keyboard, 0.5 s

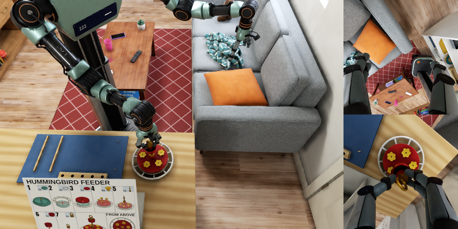R -124 938 533, 0 100 0, 85 0 52, 17, tips 0 -17 144, 12 16 146, -12 18 146. L 329 835 1022, 0 100 0, -67 0 -74, 126, tips 0 75 145, 12 -74 147, -12 -74 147. Base. Camera 1111, -2 80 60, 100 3 0

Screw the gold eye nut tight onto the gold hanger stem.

R> w2 e56 x15 thumb 0 -3 2 index 0 1 1 middle 0 1 1
